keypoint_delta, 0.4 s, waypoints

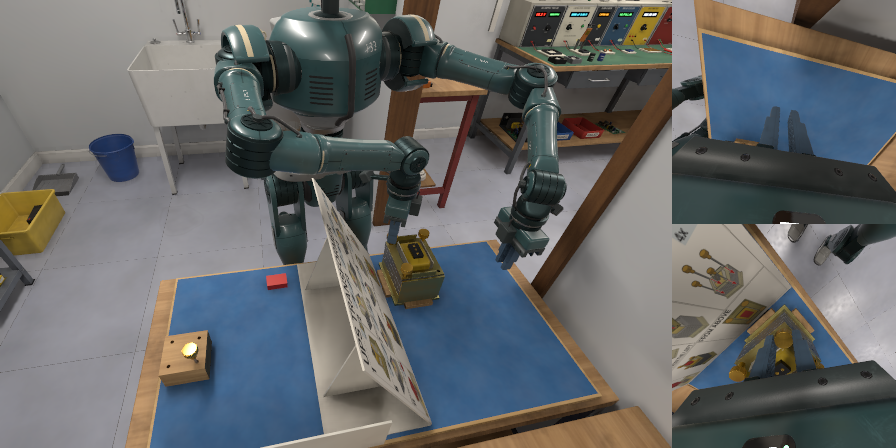R 157 559 602, 0 100 0, 29 0 96, 24. L 414 589 553, 0 100 0, 20 0 -98, 13. Base. Camera 693, 3 66 75, 100 -4 0

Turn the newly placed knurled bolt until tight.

R501500501482500531516500467 L500500500
